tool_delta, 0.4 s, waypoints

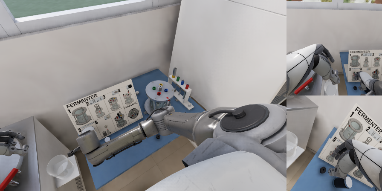R -293 759 327, 0 100 -1, -48 1 88, 40, tips 14 22 134, 26 79 135, 6 78 135, -11 43 71. L -436 495 209, 40 82 41, 72 0 -70, 18, tips 16 -27 122, 18 -75 123, 7 -47 80, -11 -43 71. Base. Head -34 48. Camera 1617, 0 74 67, 100 0 0

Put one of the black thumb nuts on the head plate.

R499500521499501500498t500501500i501500500m500500500r500501500 L501500500500500500499t500500500i500500500m500500500r500499500 B500500500 E500500
